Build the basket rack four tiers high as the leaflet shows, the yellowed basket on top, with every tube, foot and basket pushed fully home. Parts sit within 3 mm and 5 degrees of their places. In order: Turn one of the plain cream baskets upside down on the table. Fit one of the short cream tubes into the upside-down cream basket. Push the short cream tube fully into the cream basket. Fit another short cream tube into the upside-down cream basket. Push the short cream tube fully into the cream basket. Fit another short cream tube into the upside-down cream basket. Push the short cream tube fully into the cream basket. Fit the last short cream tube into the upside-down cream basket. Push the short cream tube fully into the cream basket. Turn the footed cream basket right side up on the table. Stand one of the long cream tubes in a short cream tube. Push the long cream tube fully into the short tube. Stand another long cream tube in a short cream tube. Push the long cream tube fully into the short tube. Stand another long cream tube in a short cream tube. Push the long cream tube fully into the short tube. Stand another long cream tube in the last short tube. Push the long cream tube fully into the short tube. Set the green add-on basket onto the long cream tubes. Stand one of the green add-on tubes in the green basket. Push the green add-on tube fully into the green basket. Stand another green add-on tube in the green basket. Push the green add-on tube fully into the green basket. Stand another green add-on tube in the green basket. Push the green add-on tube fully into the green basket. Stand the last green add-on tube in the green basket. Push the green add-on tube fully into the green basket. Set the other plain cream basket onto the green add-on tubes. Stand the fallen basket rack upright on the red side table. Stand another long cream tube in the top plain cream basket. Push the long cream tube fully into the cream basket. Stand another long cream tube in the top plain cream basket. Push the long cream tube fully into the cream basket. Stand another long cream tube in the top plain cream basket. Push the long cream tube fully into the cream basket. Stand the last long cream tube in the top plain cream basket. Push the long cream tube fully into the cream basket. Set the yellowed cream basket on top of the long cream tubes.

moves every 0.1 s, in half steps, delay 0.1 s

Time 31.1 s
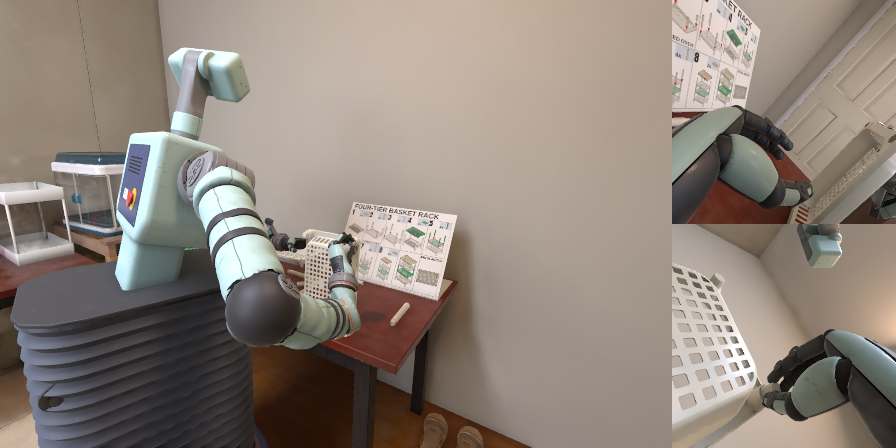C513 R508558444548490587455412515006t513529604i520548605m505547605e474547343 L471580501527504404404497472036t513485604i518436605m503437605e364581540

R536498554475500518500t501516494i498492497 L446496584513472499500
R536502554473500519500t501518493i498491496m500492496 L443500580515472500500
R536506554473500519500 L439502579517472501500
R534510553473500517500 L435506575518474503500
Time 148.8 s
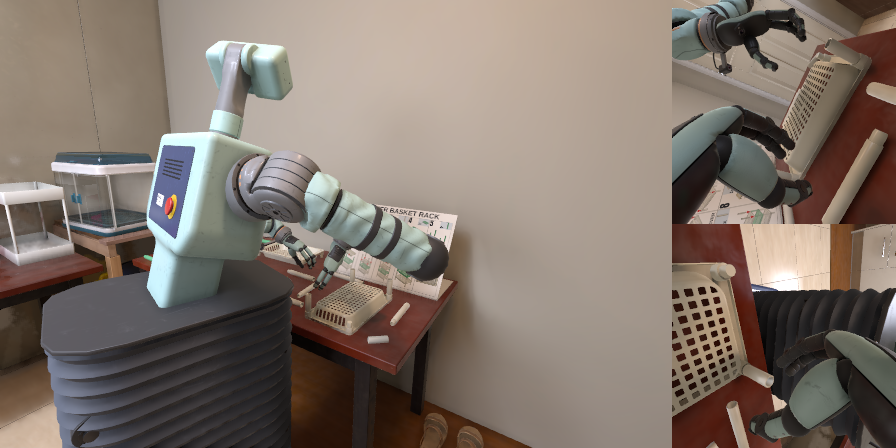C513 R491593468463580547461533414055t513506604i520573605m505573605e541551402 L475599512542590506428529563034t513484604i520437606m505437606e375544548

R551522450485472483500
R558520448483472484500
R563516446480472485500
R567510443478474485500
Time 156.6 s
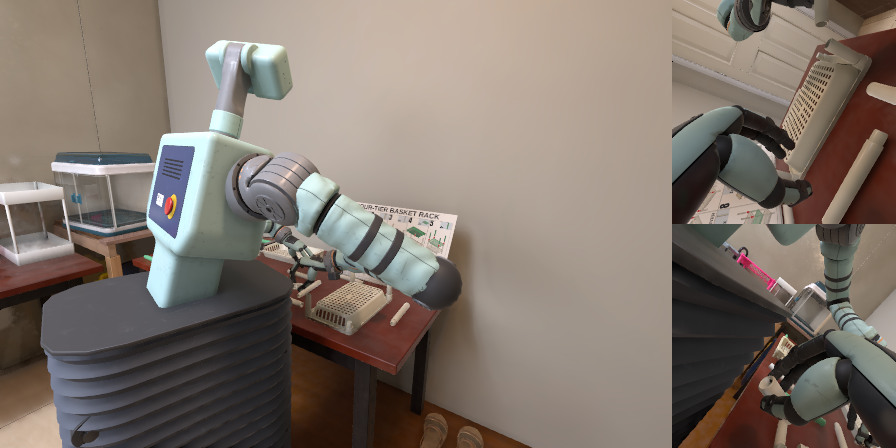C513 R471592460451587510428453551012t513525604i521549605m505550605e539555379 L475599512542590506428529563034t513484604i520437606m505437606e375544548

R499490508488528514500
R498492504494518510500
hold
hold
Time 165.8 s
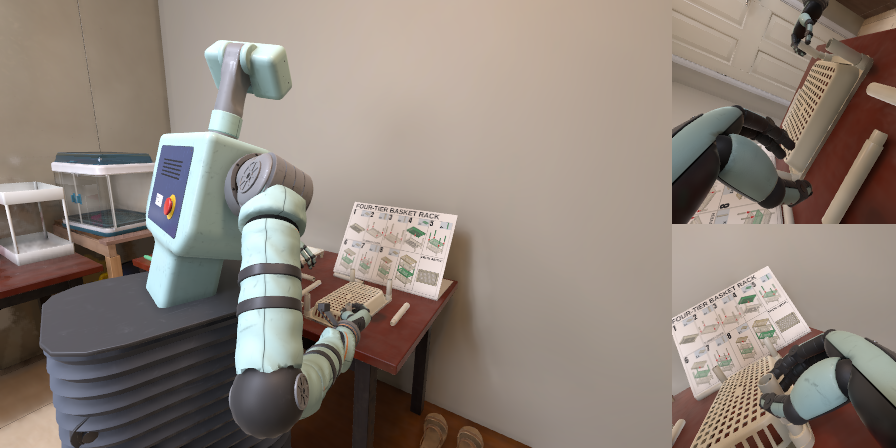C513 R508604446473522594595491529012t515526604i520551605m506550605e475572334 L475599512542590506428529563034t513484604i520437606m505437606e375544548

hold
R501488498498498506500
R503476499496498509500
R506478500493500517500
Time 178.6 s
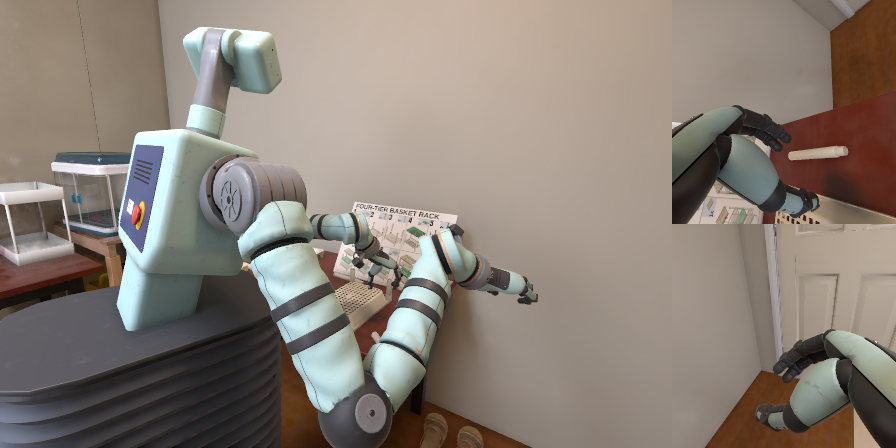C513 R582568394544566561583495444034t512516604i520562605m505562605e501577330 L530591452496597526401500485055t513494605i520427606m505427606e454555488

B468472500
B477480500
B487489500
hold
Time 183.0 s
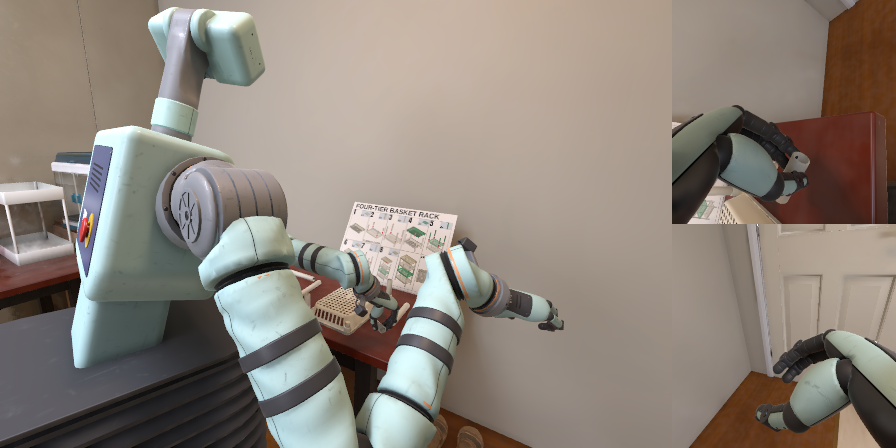C513 R579569375544566561583495444034t512516604i520562605m505562605e498577311 L527608432493597525404500473012t513476604i520451605m505452606e449561462

L491458507483500499500e494490530
L488440512474498500500
L488430519468498500500
L486432518465498501500
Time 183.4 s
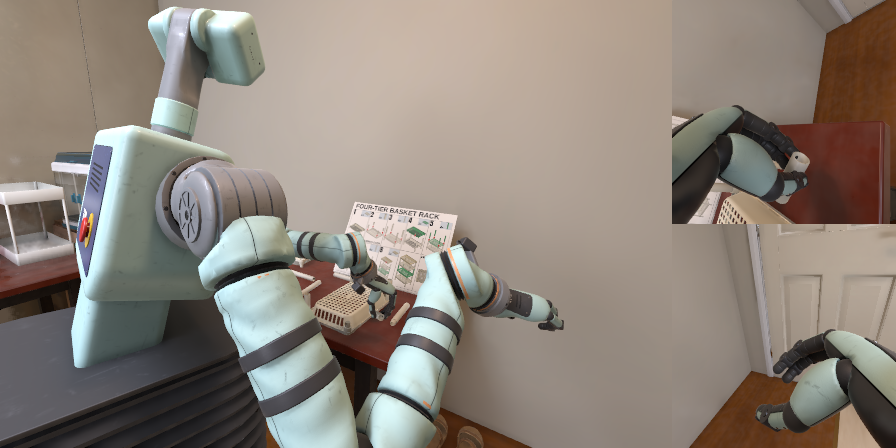C513 R579569375544566561583495444034t512516604i520562605m505562605e498577311 L526598434493599510404496473012t513476604i520451605m505452606e447560467

L486440518465498501500
L486448518465498501500
L485454520462498502500
L485462520462498502500
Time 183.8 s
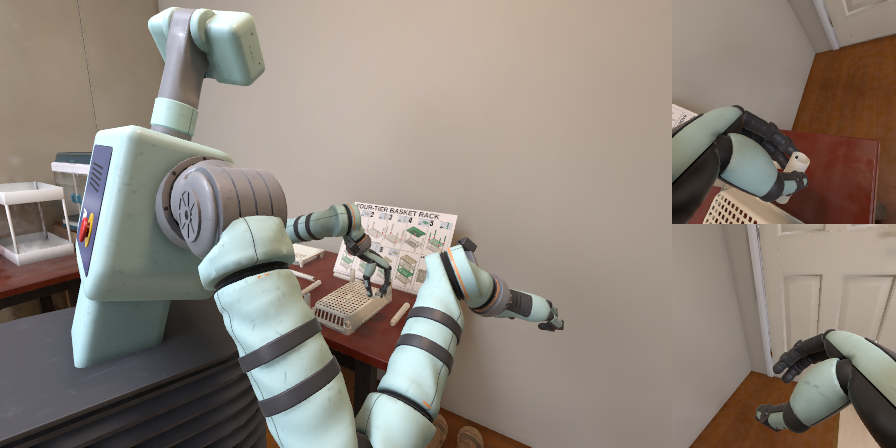C513 R579569375544566561583495444034t512516604i520562605m505562605e498577310 L523586437493598483404488474012t513476604i520451605m505452606e442559475

L486468518463496500500
L484474517465496501500
L484482517465498501500
L486490518463498500500
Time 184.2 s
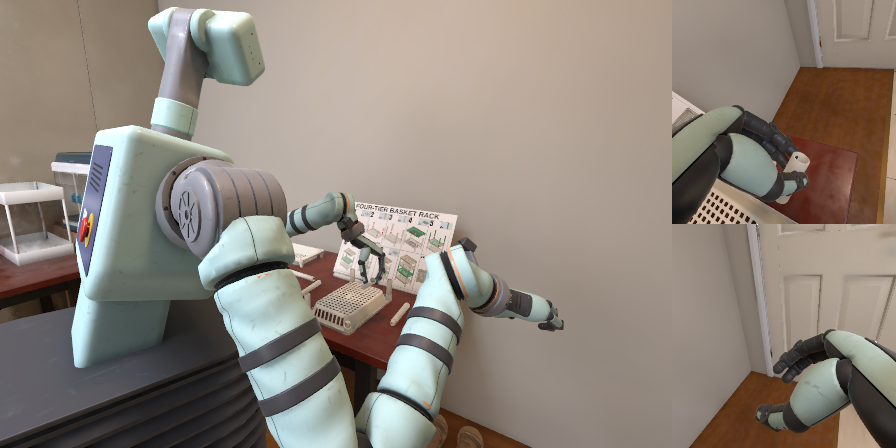C513 R579569375544566561583495444034t512516604i520562605m505562605e498577310 L520580440493590456405481476012t513476604i520451605m505452606e437561481

L486496518463498500500
L484504517465498501500
L484512517465498501500
L486518518464498498500
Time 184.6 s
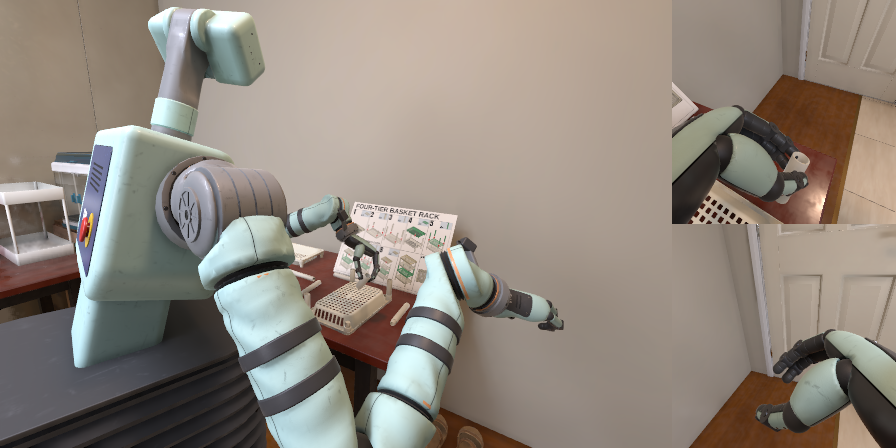C513 R579569375544566561583495444034t512516604i520562605m505562605e498577310 L517580443494574433405475480012t513476604i520451605m505452606e430565483

L486524518464498498500
L485532515463498500500
L485538515465496501500
L486546514468496500500
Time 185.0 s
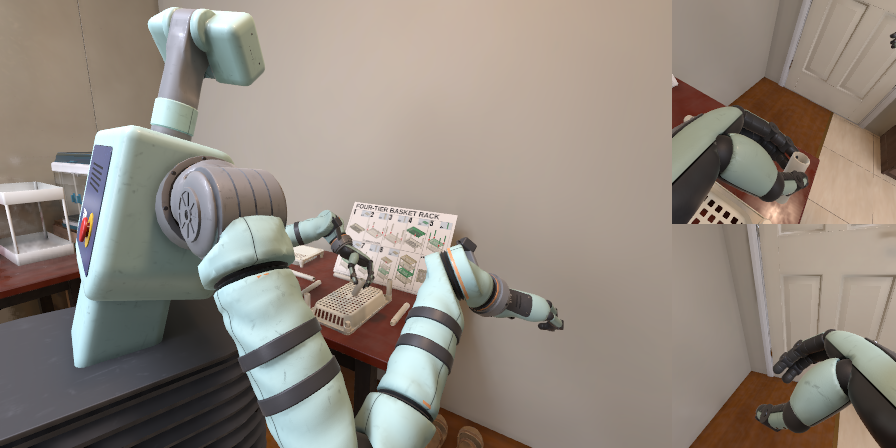C513 R579569375544566561583495444034t512516604i520562605m505562605e497577310 L515586446496553415405470487012t513476604i520451605m505452606e423571480

L486552512471498501500
L490552509478500500500
L491548505486500498500
L495536502493498501500
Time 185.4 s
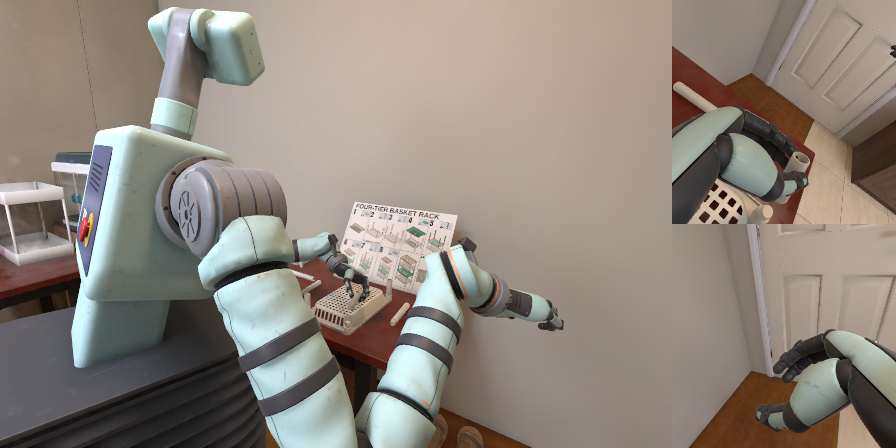C513 R579569375544566561583495444034t512516604i520562605m505562605e498577310 L513598449497534406405468492012t513476604i520451605m505452606e419577474

L497520501497498501500
L498508499
hold
hold
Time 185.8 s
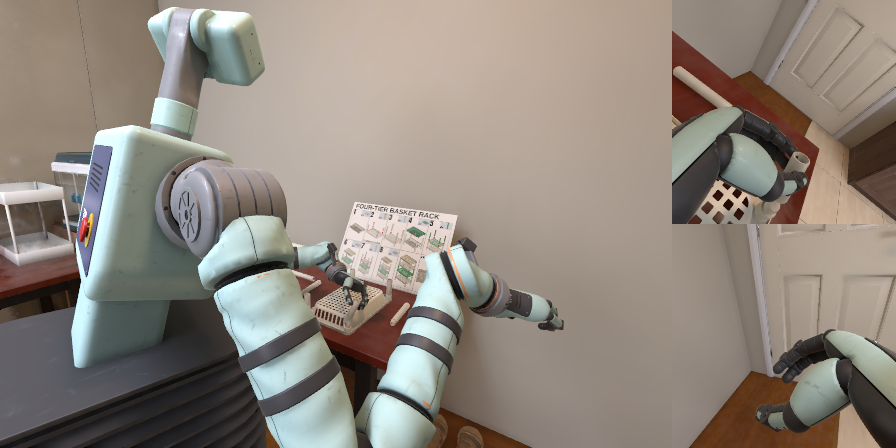C513 R579569375544566561583495444034t512516604i520562605m505562605e498577310 L513601449497533406406468492012t513476604i520451605m505452606e419578473

hold
L497502501
L497508501500502500500
L498510499t502484495i499507498
L498508499
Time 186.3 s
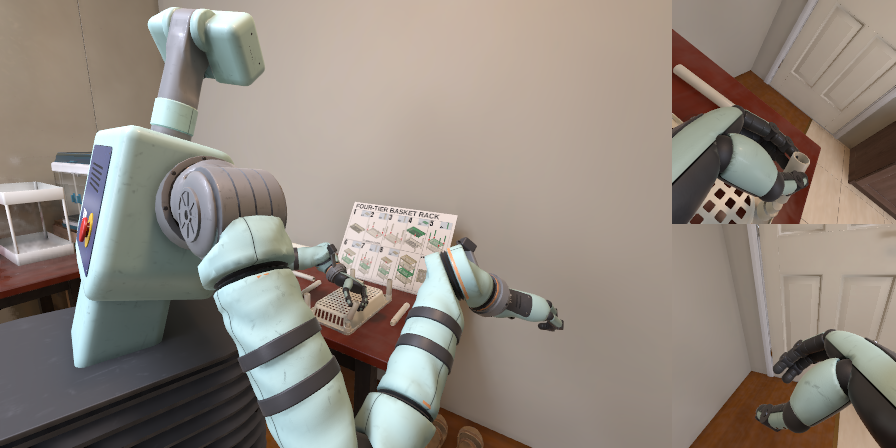C513 R579569375544566561583495444034t512516604i520562605m505562605e498577310 L513603449497533406406468492012t513476604i520451605m505452606e420578473

L494504500
L491500501
L491498501
L491498501501500498500
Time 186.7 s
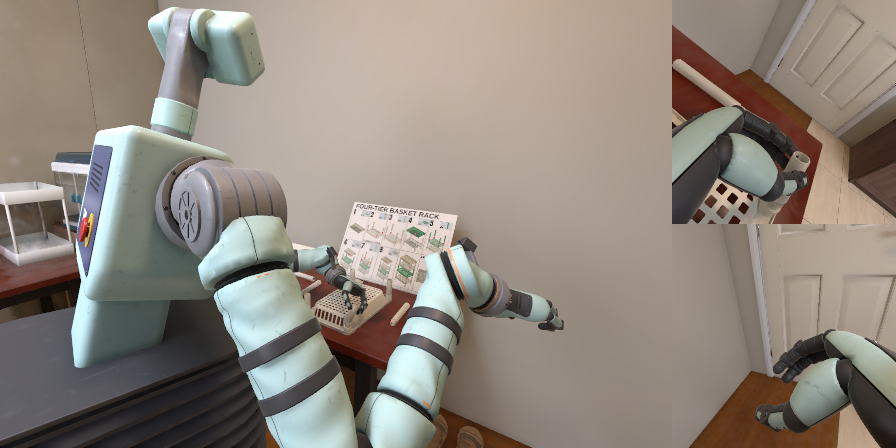C513 R579569375544566561583495444034t512516604i520562605m505562605e498577310 L512604449496533406406468492012t514476604i520450606m505452606e419578473

L487498499501500487500
L484496498503500473500
L484496498503500467500
L483498499503500467500
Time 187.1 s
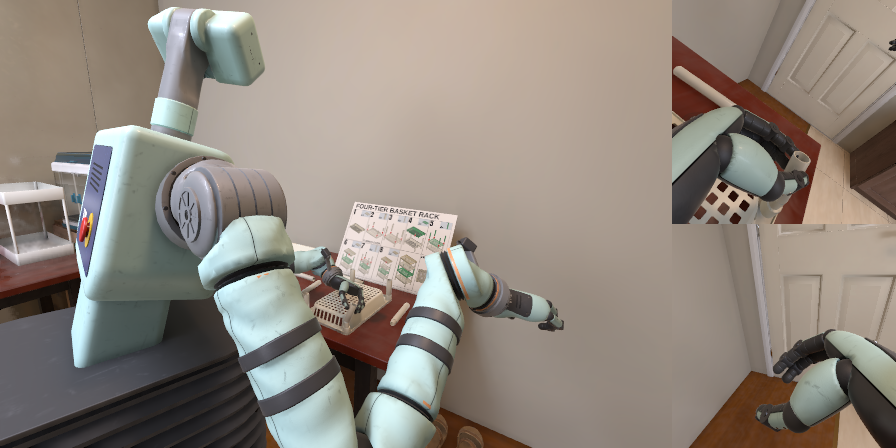C513 R579569375544566561583495444034t512516604i520562605m505562605e498577310 L510604449500534406403478492012t514476604i520450606m505452606e416581471

L486500498502500468500
L488502497501500472500
L492502499501500483500e493504495
L496502498501500492500e497498507
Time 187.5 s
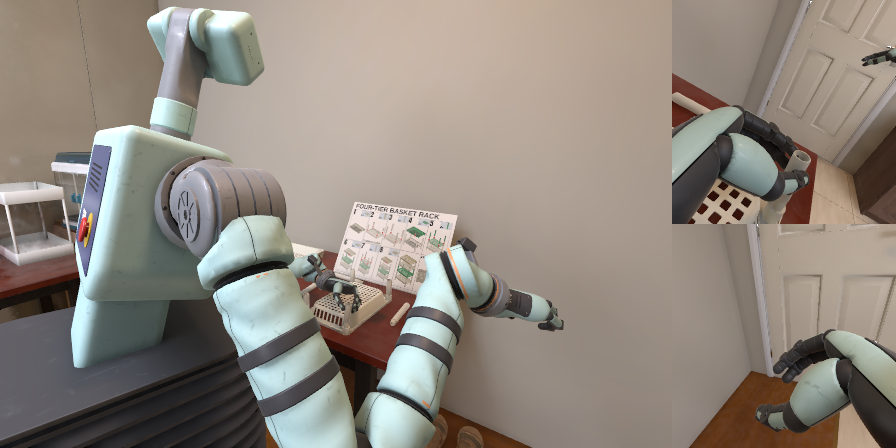C513 R579569375544566561583495444034t512516604i520562605m505562605e498577310 L507604449508535407400501491012t515475604i520450606m505452606e411584466

hold
hold
L498488499498502504500t498484495
L503476499499502508500
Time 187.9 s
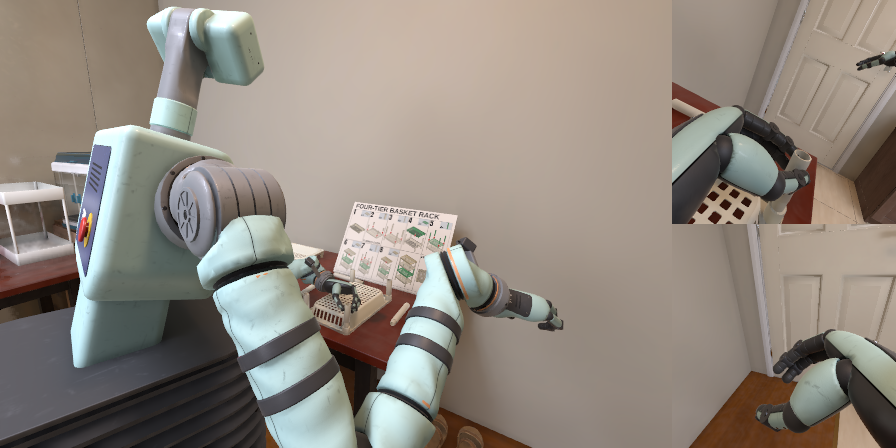C513 R579569375544566561583495444034t512516604i520562605m505562605e498577311 L507604449510535407400505491012t516475604i520450606m505452606e411584466

L509478499499500517500
L511488500497502527500
L512494503496502531500
L512498503495500528500
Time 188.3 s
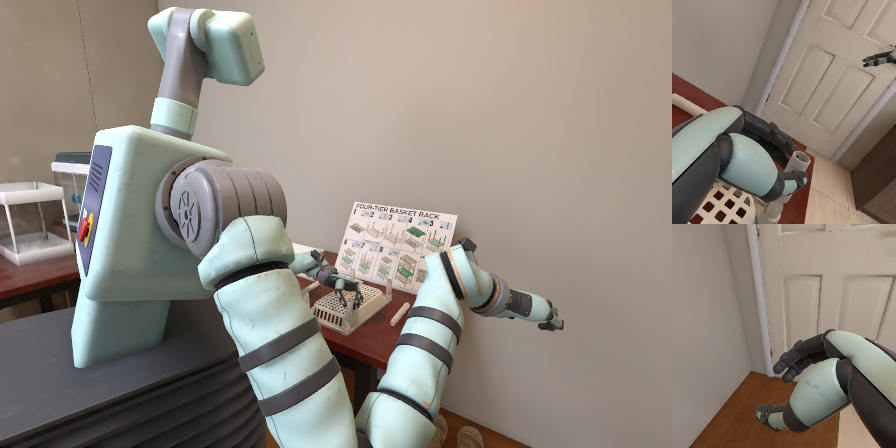C513 R579569375544566561583495444034t512516604i520562605m505562605e498577311 L509601448504534406401491493012t514475604i520450606m505452606e413581471

L508498501497500523500
L506496500498502514500
L502496501500500506500
hold
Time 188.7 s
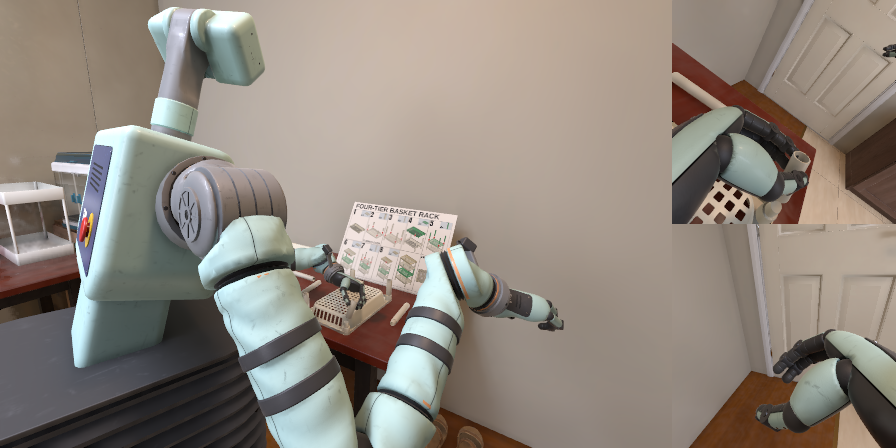C513 R579569375544566561583495444034t512516604i520562605m505562605e498577310 L511601449497531405404473494012t514475604i520450606m505452606e418577475

hold
hold
L498504499504500506500
L500510500506500511500
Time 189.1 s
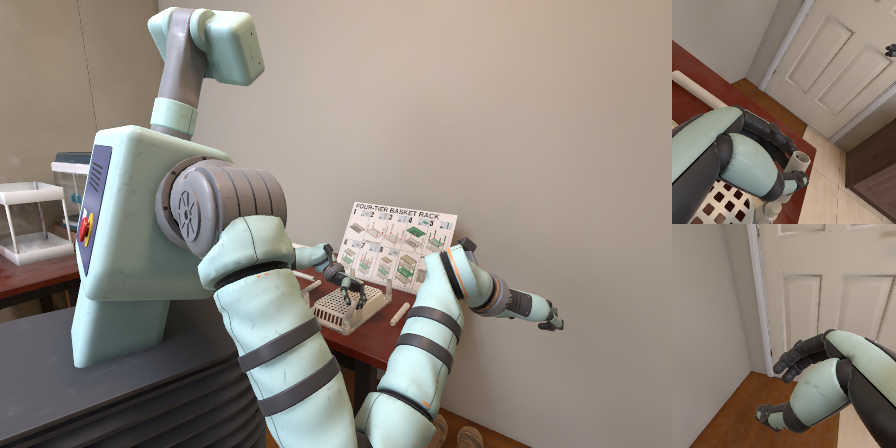C513 R579569375544566561583495444034t512516604i520562605m505562605e497577310 L511601449498532405404473493012t514475604i520450606m505452606e417578475

L498510499
L496506498
L494502500502500501500
L494500500
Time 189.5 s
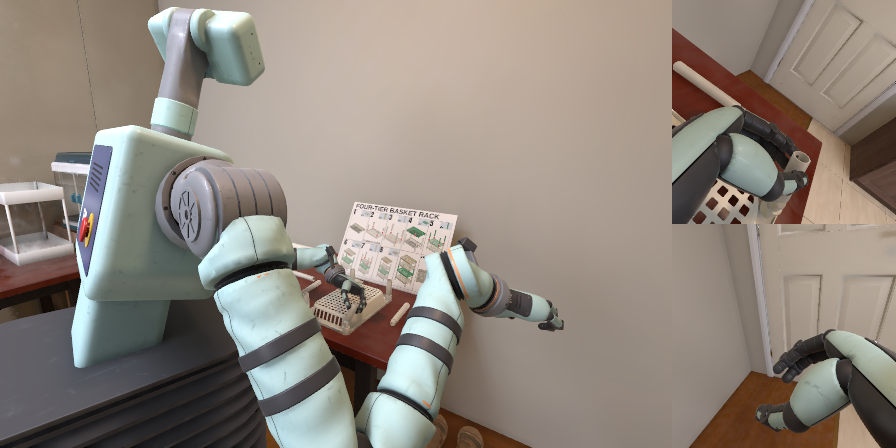C513 R579569375544566561583495444034t512516604i520562605m505562605e498577310 L511604449496534406405468493012t514475604i520450606m505452606e418577475

L492498499500500500500
L492498499499500497500
L487498499500500485500
L485496500503500473500
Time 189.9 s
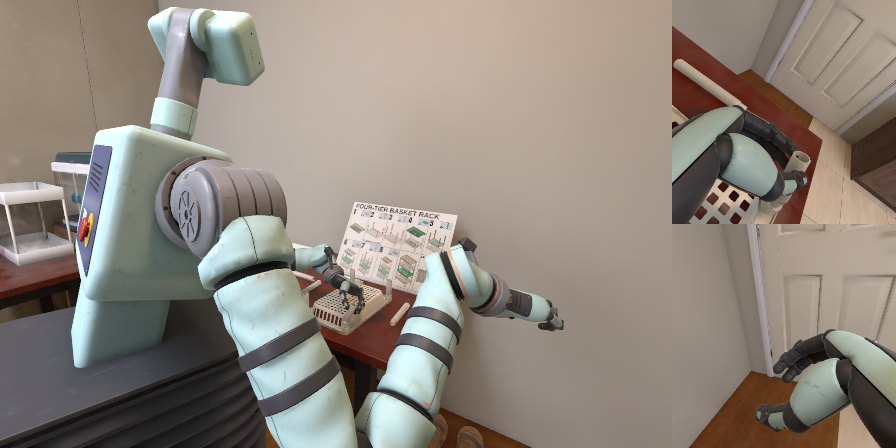C513 R579569375544566561583495444034t512516604i520562605m505562605e497577310 L510604449497535406405470493012t514475604i520450606m505452606e416578475

L483496499503500467500
L484498498503500467500
L486500498502500468500
L487502499502500475500
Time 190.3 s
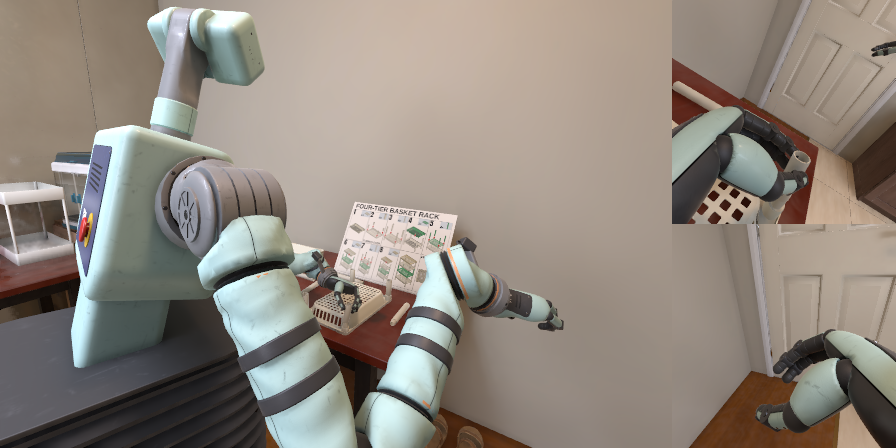C513 R579569375544566561583495444034t512516604i520562605m505562605e497577310 L507604449504537407401491492012t514475604i520450606m505452606e411582471

L492504499501500483500
L496504498499500491500
hold
hold
